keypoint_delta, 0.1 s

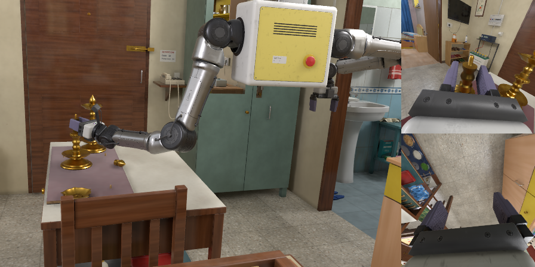R 575 271 1754, 0 100 0, 97 0 25, 94. L -485 364 1566, -90 -19 39, 40 0 92, 39. Base. Camera 560, 1 23 97, 100 -6 0

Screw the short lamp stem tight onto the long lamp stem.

R500500500 L499490499498520502498520502 B500500500
